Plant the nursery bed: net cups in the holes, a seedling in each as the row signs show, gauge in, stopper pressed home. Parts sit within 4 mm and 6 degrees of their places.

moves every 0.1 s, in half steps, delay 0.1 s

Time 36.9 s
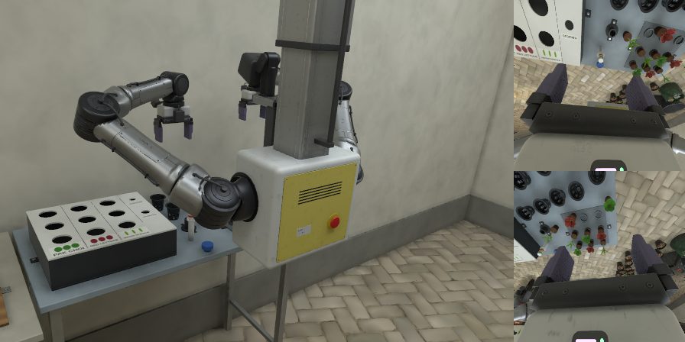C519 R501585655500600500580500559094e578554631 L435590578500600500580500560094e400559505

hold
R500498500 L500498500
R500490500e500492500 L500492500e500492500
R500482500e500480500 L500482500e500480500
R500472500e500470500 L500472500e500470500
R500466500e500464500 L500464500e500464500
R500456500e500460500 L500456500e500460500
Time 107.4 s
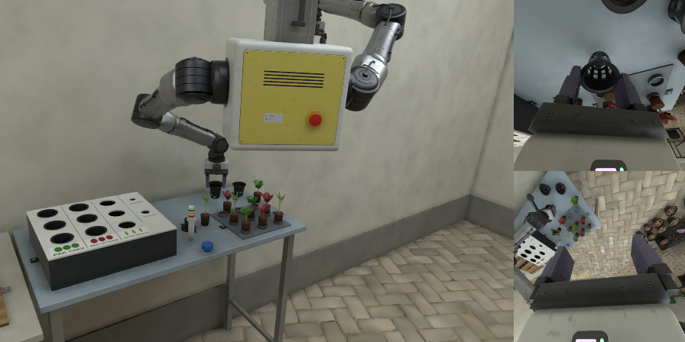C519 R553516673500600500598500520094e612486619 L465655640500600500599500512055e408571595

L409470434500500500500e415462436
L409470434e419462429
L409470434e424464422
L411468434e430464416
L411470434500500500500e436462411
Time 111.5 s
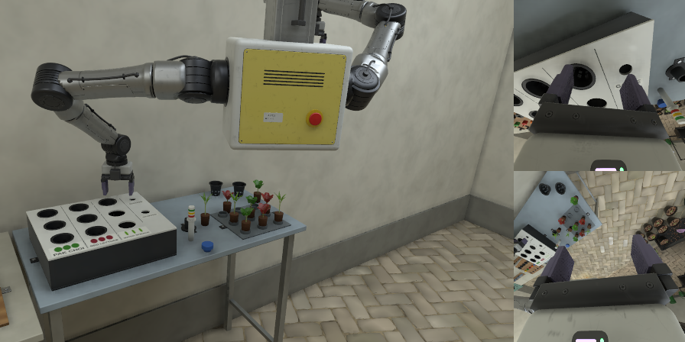C519 R553516672500600500598500520094e612485619 L388645586500600502599500511076e366545525

L579504583498500499500
L580506584
L582510585
L580510584
L579510583e541524600
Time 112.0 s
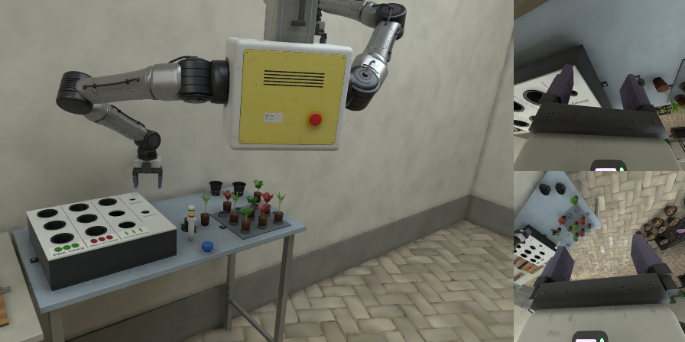C519 R553516673500600500598500520094e612485619 L408646608500600501599500511076e370552549

L579510583
L579510583
L580512584
L580512584
L580512584500500500500
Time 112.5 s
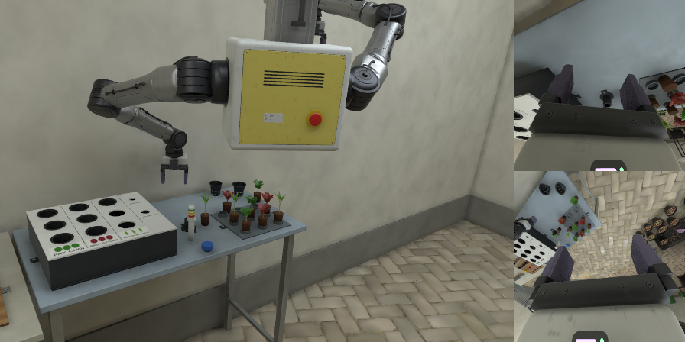C519 R553516672500600500598500520094e612485619 L429649631500600501599500511076e383559574

L579510583e576520578
L579510583e583518576
L580510586500500500500e590520570
L579512581e594524563
L574512577e595522555
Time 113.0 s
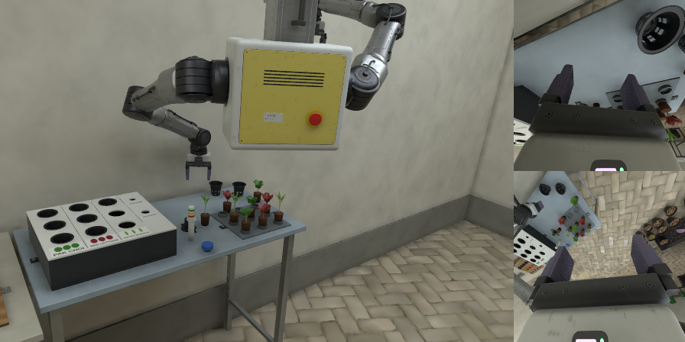C519 R553516673500600500598500520094e612485619 L450652653500600500599500512076e404566594

L568512571
L556516558
L541520545
L523520525
L509516512
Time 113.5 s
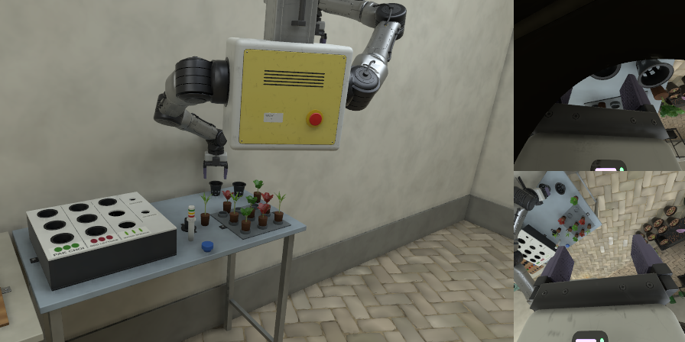C519 R553516673500600500598500520094e612485619 L465656668500600500599500512076e427572605

L501510503
hold
hold
hold
hold
hold
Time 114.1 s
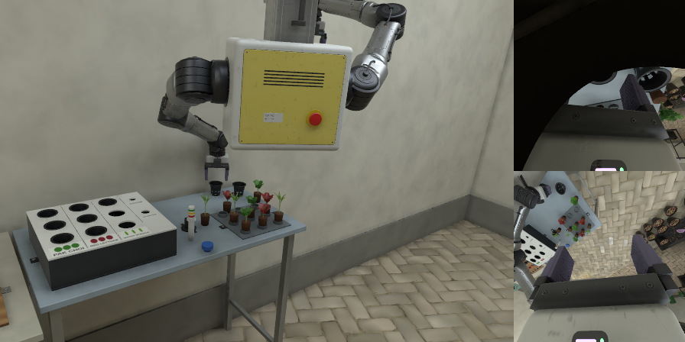C519 R553516673500600500598500520094e612485619 L465658669500600500599500511076e430573606

L497514501
L497526501500500500497
L501530498
L501524498
L500514500
L499504502500500500497
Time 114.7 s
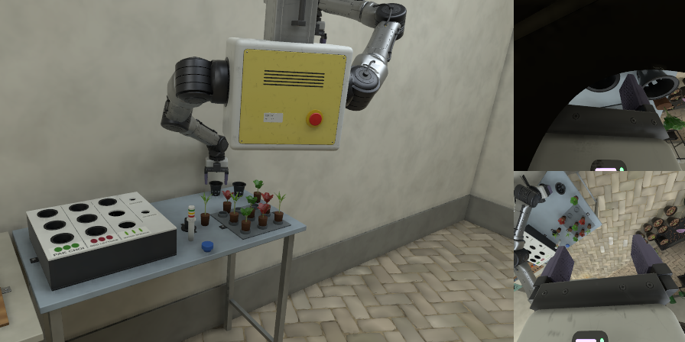C519 R553516672500600500598500520094e612485619 L465663669500600500599500511073e434577605

L500500500
L500500500500500500497
hold
L500500500500500500497
hold
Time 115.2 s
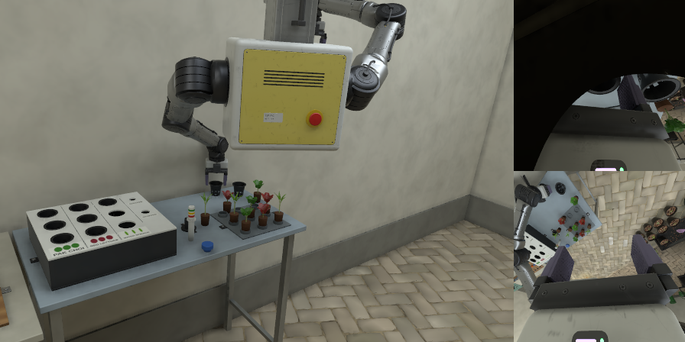C519 R553516672500600500598500520094e612485619 L465664669500600500599500511067e434577605

L500500500500500500497
hold
L500500500500500500497
hold
L500500500500500500497
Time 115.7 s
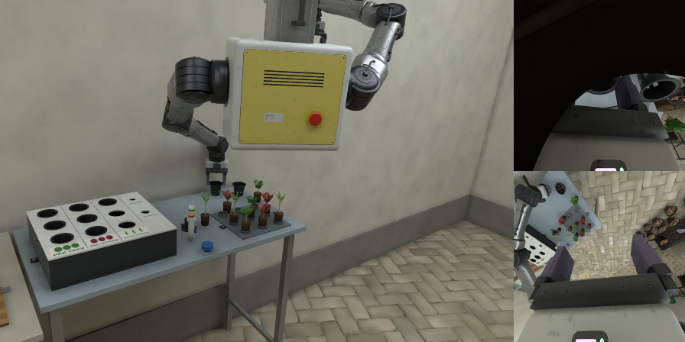C519 R553516673500600500598500520094e612485619 L465664669500600500599500511059e434577605

hold
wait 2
L494484492
L485468478
L466462454e414462484
L451466429
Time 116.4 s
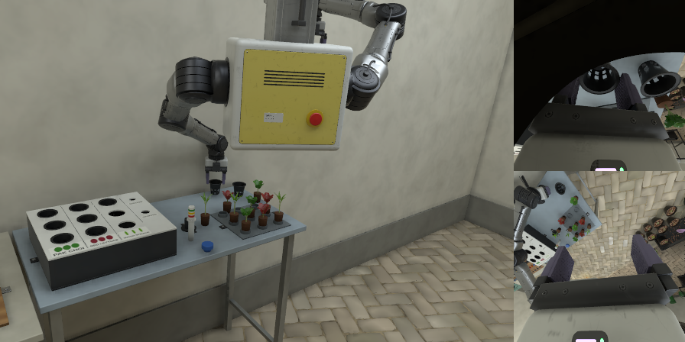C519 R553516673500600500598500520094e612485619 L464661667500600500599500511057e429575604

L442470412
L438472406
L438472406
L438472406
L440472406e417466434
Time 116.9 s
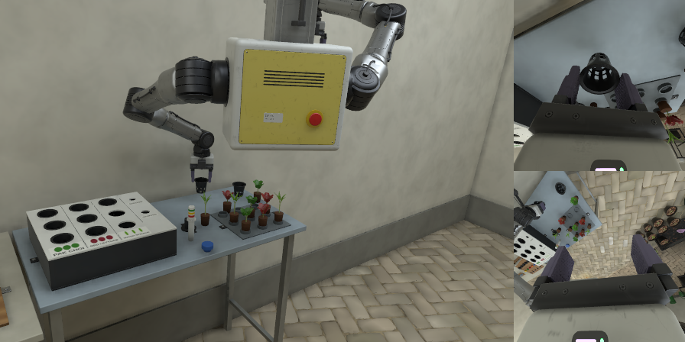C519 R553516673500600500598500520094e612485619 L450652646500600501599500511057e402566592

L437472408e423464430
L439470408e428468423
L438472406e432470416
L440472406e437466414
L439472408
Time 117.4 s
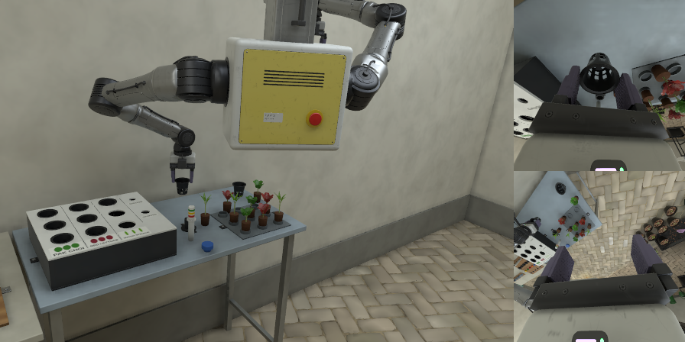C519 R553516673500600500598500520094e612485619 L434645621500600501599500511057e382558573

L439472410
L439472408
L439472408
L439472408
L439474408
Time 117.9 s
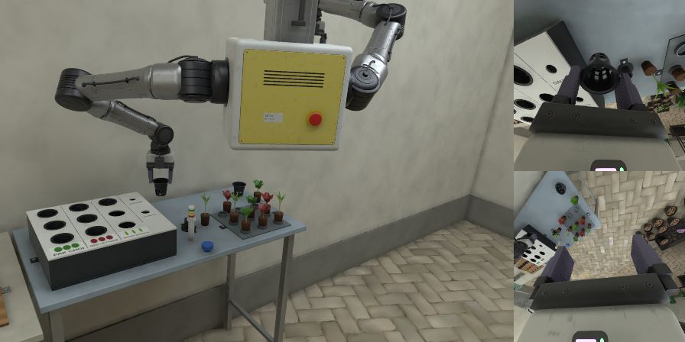C519 R553516673500600500598500520094e612485619 L418637597500600500599500511057e369549546

L439476408500500500500
L438480406
L438482406
L442488412
L447496422
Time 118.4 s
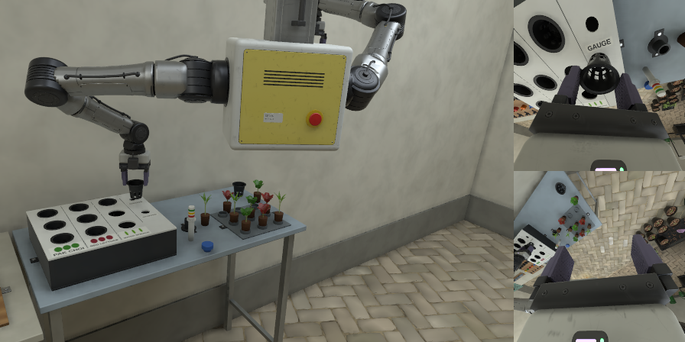C519 R553516673500600500598500520094e612485619 L402631573500600501599500511057e366540514

L458508438
L468518453
L483522475
L493520489
L500512500
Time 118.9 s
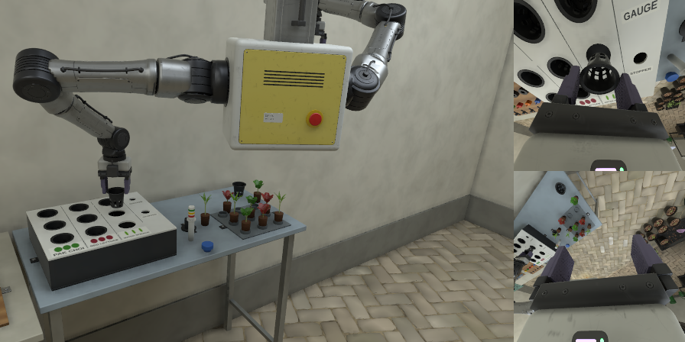C519 R553516672500600500598500520094e612485619 L392633558500600501599500511057e369535499

hold
hold
hold
L500522500
L500544500
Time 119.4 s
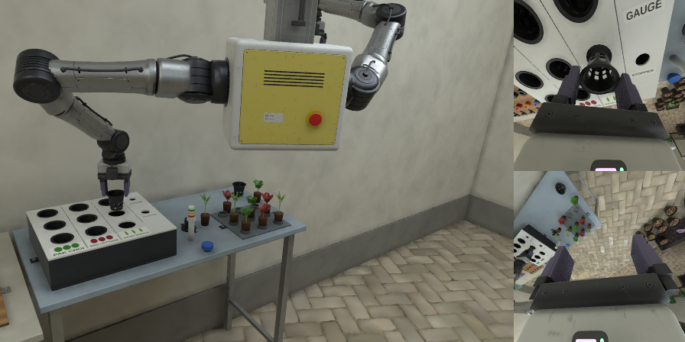C519 R553516673500600500598500520094e612485619 L392635558500600501599500511057e369535500

L500560500
L500560500500500500514
L500552500
L500538500
L500522500
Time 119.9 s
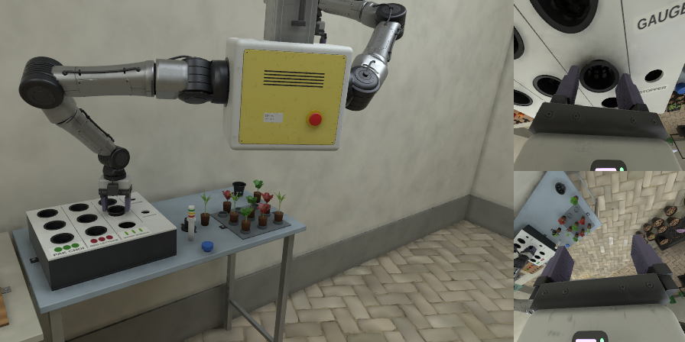C519 R553516673500600500598500520094e612485619 L392649558500600500599500511064e367540510

hold
hold
hold
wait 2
L506482506
L517466519500500500504
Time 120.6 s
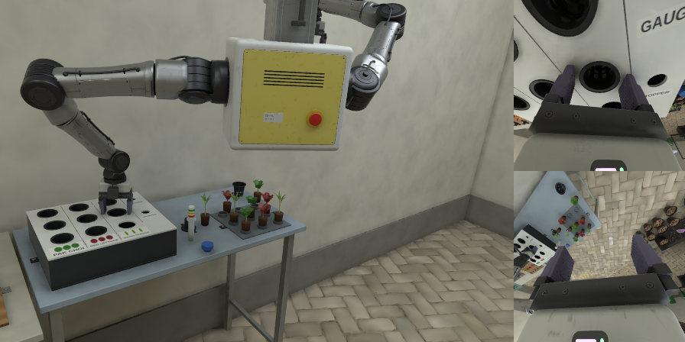C519 R553516673500600500598500520094e612485619 L392651558500600500599500511071e367542512

L536466542
L557478565
L573488581
L575496586e501532604
L575502586
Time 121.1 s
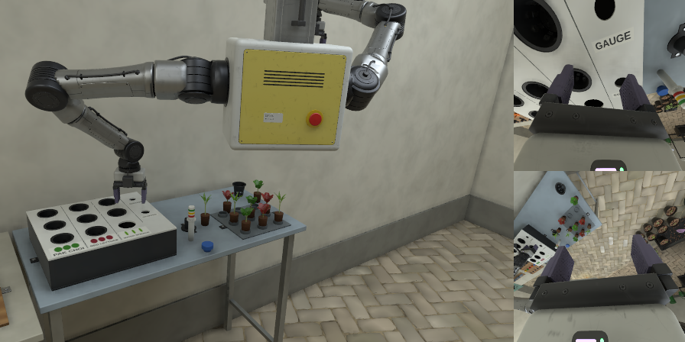C519 R553516673500600500598500520094e612485619 L403644570500600500599500511075e366545520

L575504588
L578506585
L578508585
L578508585
L576510584e545528605
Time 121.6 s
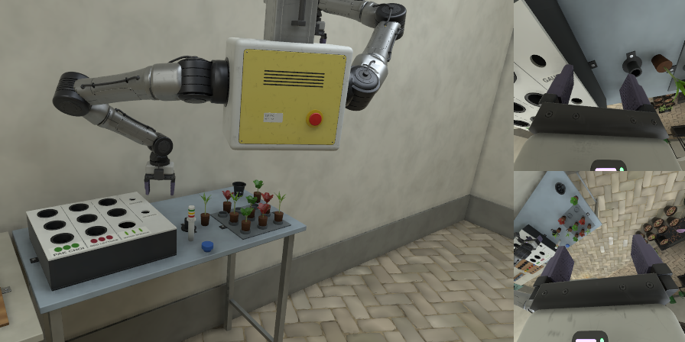C519 R553516672500600500598500520094e612485619 L423646593500600500599500511075e371554549

L575510586e550522603
L575508586
L575508586
L575510586
L576510584
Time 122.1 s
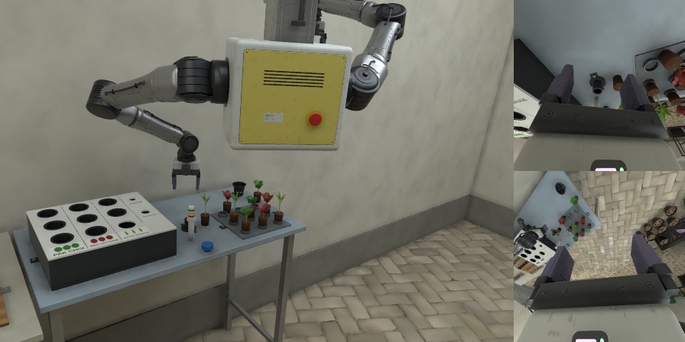C519 R553516673500600500598500520094e612485619 L443648615500600500599500511075e384561575

L575508586e575518576
L575508586e580514573
L575508586
L576508584
L576510584
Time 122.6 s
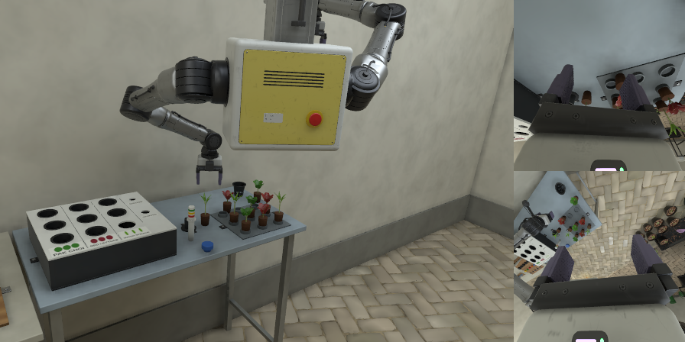C519 R553516673500600500598500520094e612485619 L463650638500600500599500511075e405566595

L577508587
L576510584
L572510579e609512539
L564512572
L550514562
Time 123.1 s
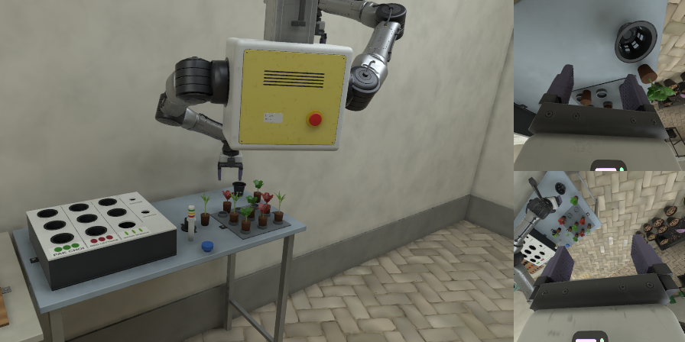C519 R553516673500600500598500520094e612485619 L482653660500600500599500511075e431571607

L537518545
L521520524
L509518512
hold
hold
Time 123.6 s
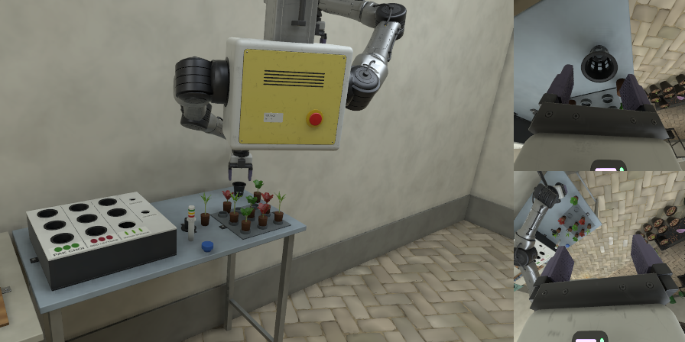C519 R553516673500600500598500520094e612485619 L491657670500600500599500511075e450575609

hold
L500514500
L499528502500500500497
L502532501
L500526500
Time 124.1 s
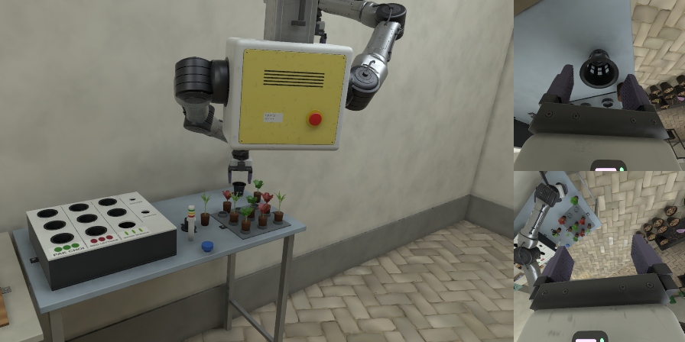C519 R553516672500600500598500520094e612485619 L491661671500600500599500511075e452577609

hold
L498506499500500500497
hold
L500500500500500500497
hold
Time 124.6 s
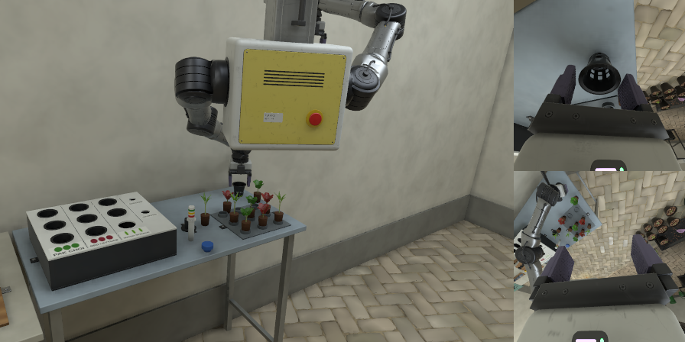C519 R553516673500600500598500520094e612485619 L491664670500600500599500511066e455579608

L500500500499500502497
hold
L500500500500500500497
hold
L500500500500500500497
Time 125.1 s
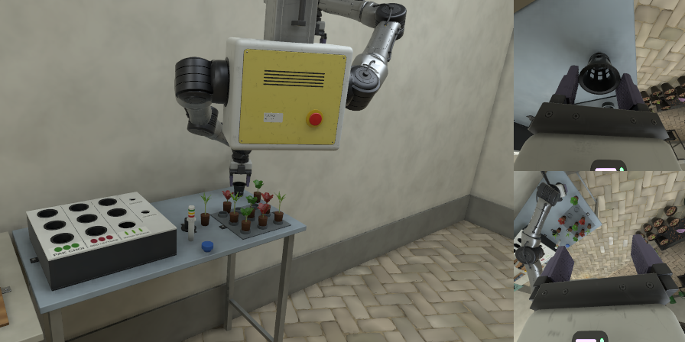C519 R553516673500600500598500520094e612485619 L491664670500600500599500511061e456579608

hold
hold
hold
L499476497
L494450492
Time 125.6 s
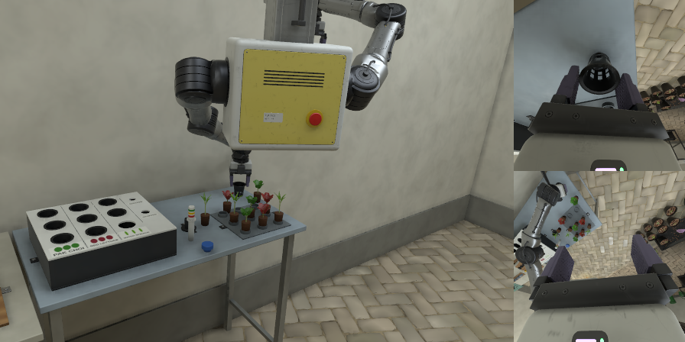C519 R553516673500600500598500520094e612485619 L491664670500600500599500511060e456579608

L477432475e407454511
L464432451e387450502
L452440426e377454488
L446452413e380464474
L440464406e387468466
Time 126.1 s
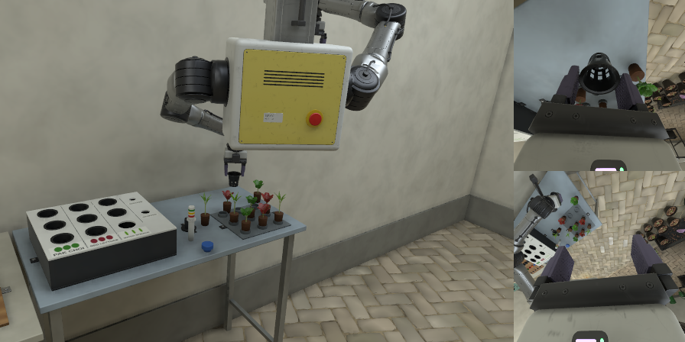C519 R553516673500600500598500520094e612485619 L484647659499600501599501511060e432569608

L438472406e396472459
L437480403e404478453
L437484403e411482447
L436488401e415484442
L437490403
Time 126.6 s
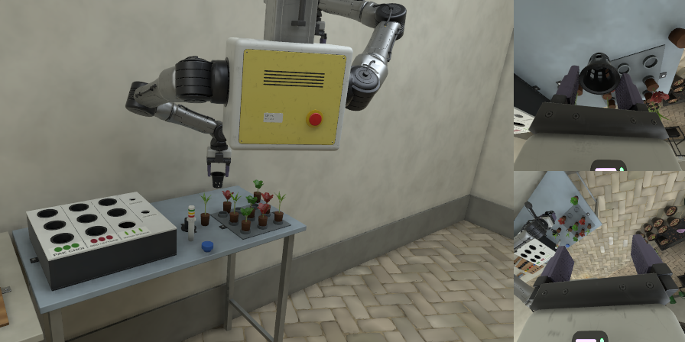C519 R553516672500600500598500520094e612485619 L468641634500600501599500511060e406562597

L437492403
L438492401
L438490401
L437492403500500500500e435480420
L437492403
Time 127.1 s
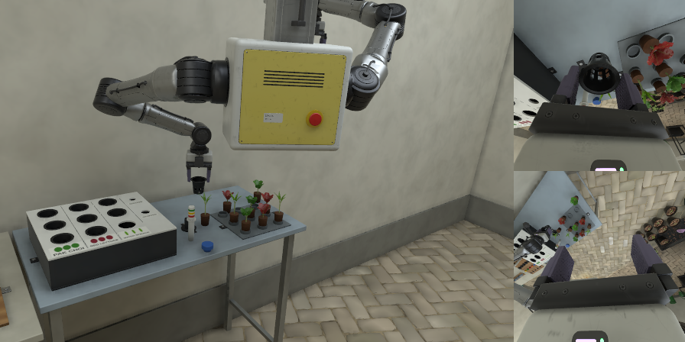C519 R553516673500600500598500520094e612485619 L451638608500600500599500511060e386559579

L437490403
L437490403
L439492404
L439492404
L437490403
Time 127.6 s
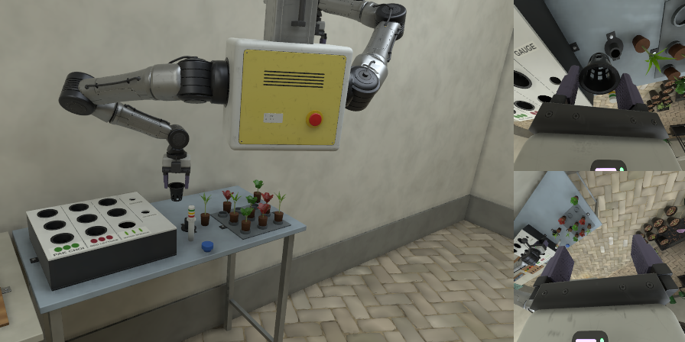C519 R553516673500600500598500520094e612486619 L435636583500600501599500511060e371553552

L437490403
L439490404
L439492404
L439492404
L440492411
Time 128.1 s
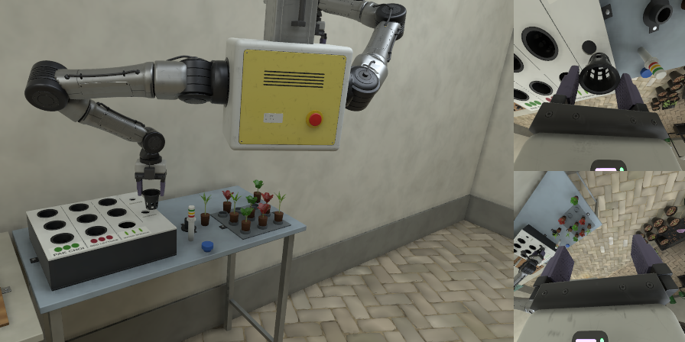C519 R553516673500600500598500520094e612486619 L419633558500600501599500511060e366543517

L445494417
L455500431e526462409
L464506445
L479512469
L490516486
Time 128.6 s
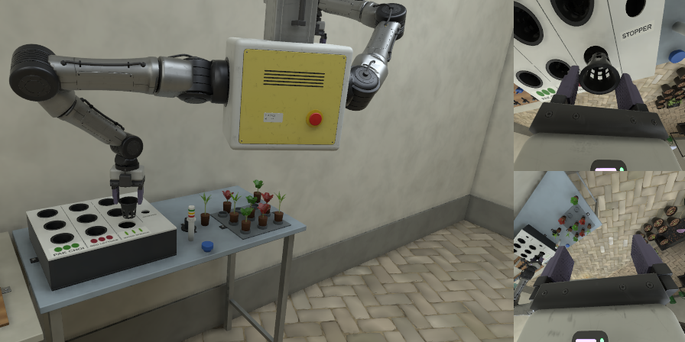C519 R553516672500600500598500520094e612485619 L407633539500600501599500511060e372532491

L497512497
hold
hold
hold
L500520500e491504526
L500542500e483514553
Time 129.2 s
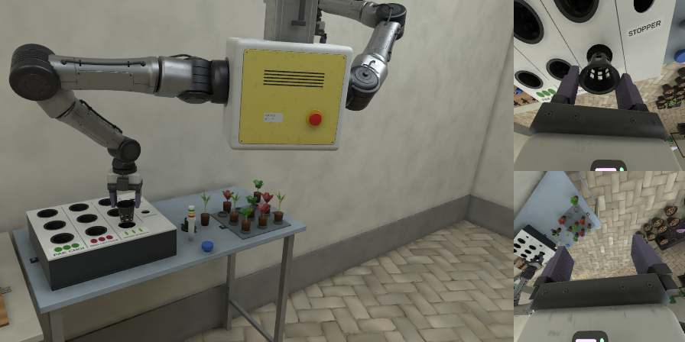C519 R553516673500600500598500520094e612485619 L406635538500600501599500511060e372532490

L499558502e479528565
L501562503500500500512
L500554500
L501538498
L500520500
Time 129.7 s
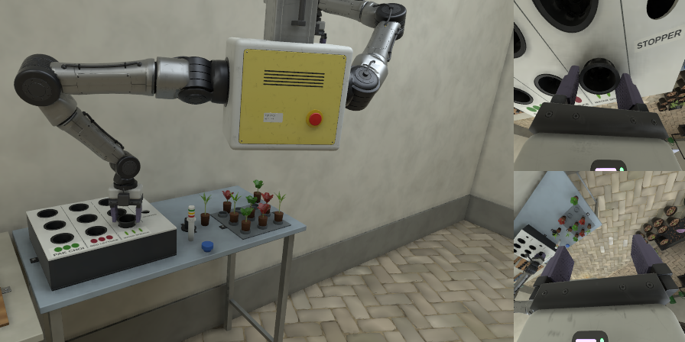C519 R553516673500600500598500520094e612485619 L406649538500600500599500511060e368538505

hold
L500500500
hold
hold
hold
B497499505
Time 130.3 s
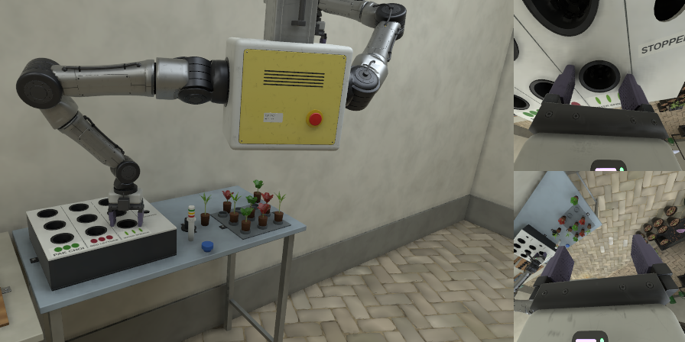C519 R553516673500600500598500520094e612485619 L406651538500600500599500511072e367540507

B490495518
B483492531
B481491534
B486494523
hold
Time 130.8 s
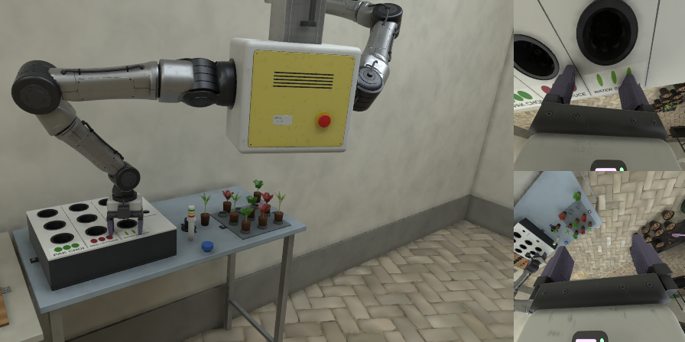C519 R545516669500600500596500528094e609485620 L410651523499600500598500519072e373540491

hold
hold
hold
hold
hold
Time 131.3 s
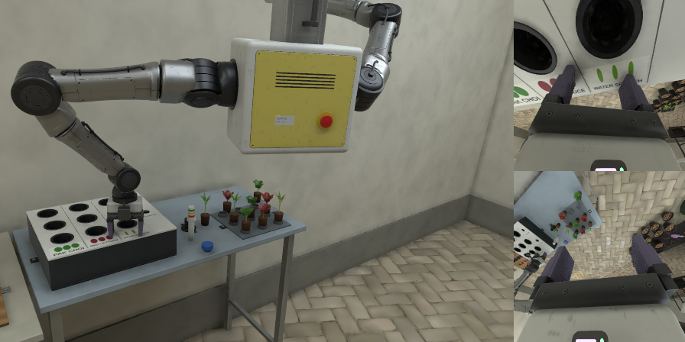C519 R545516669500600500596500528094e609485620 L410651522500600500598500520072e374540488

L501496503
L506482506
L513466517500500500497
L530462540500498500500
L549468566
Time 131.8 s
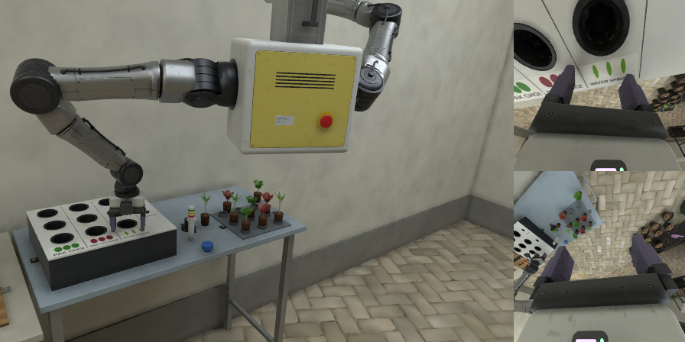C519 R545516669500600500596500528094e609485620 L412646525499600500598501520072e375539486

L563478584500496500500
L568484588500496500497
L568488588
L568492588500498500500
L568494590500496500500
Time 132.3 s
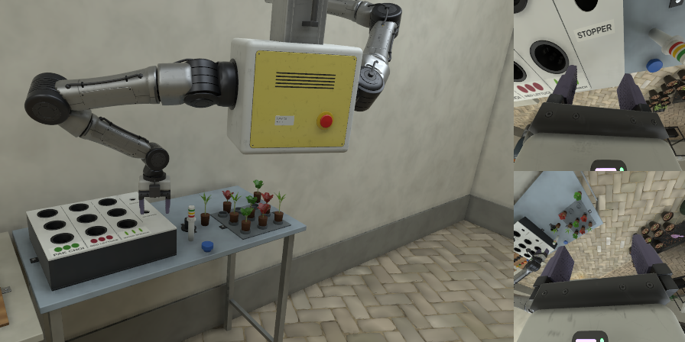C519 R545516669500600500596500528094e609485620 L429641546499600500597501522066e372549505

L568496590500496500500
L568496590501496498500
L568498588
L568498588500496500500
L568498588
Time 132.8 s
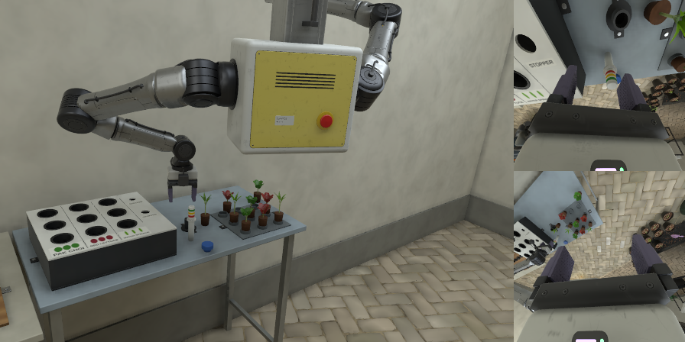C519 R545516669500600500596500528094e609485620 L446640570500600500597500526066e377562534

L568496590500496500500
L568496590
L568496588500498500500e559518591
L568498588500496500500e562512588
L568496590e567510581
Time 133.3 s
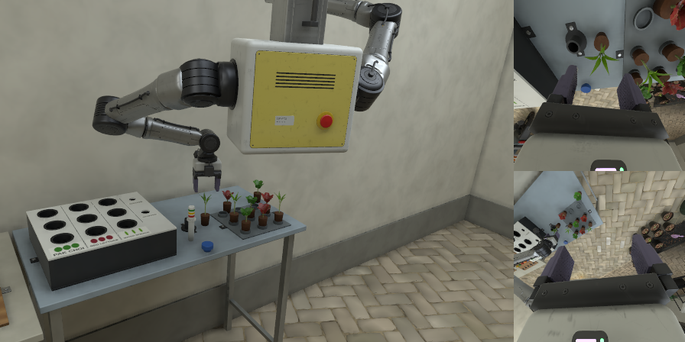C519 R545516669500600500596500528094e609485620 L464639593499600500596501529066e391570560

L568498588501496498500e569510574
L568496588
L568498588502498501500
L568496590502496501500
L568498588
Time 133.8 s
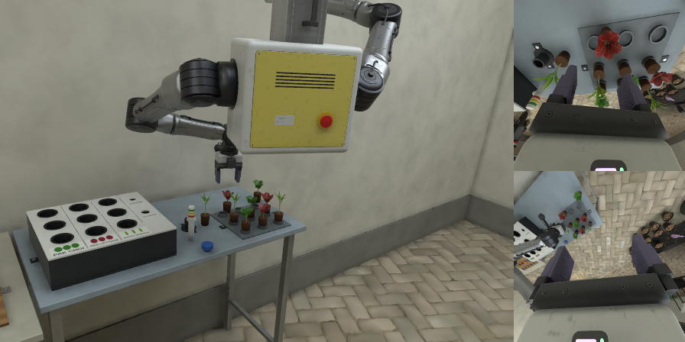C519 R545516669500600500596500528094e609485620 L482639617499600500595501531066e409572580

L568500588500496500500e585500554
L568504588e591498549
L568506590501496498500e595498544
L567508587
L560512581502498501500
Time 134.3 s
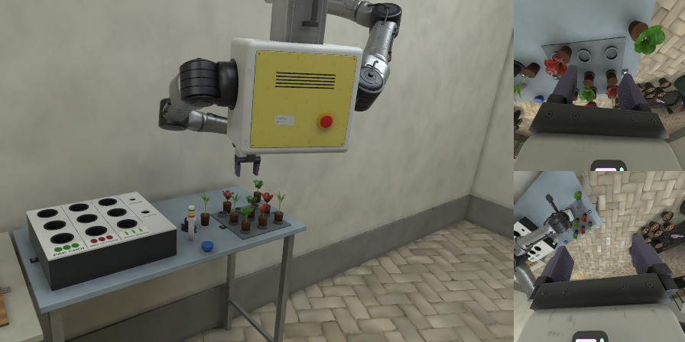C519 R545516669500600500596500528094e609485620 L500640640500600499594500535066e433573594

L555518573502498501500
L541526557
L528532540502498501500
L514530520
L506522508
